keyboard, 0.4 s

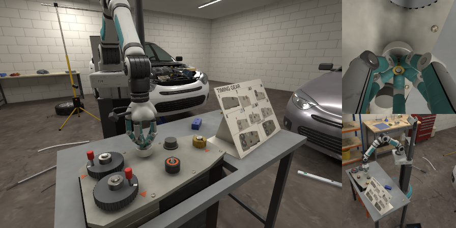R -103 281 519, 0 100 0, 17 0 99, 14, tips 0 -17 147, 15 -5 147, 8 11 146, -8 12 146, -15 -5 146. Base. Camera 385, -1 33 94, 100 2 0

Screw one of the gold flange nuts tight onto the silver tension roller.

> e29 x14 thumb 0 4 -3 index -6 2 -4 middle -4 -5 -3 ring 4 -5 -3 little 5 2 -3
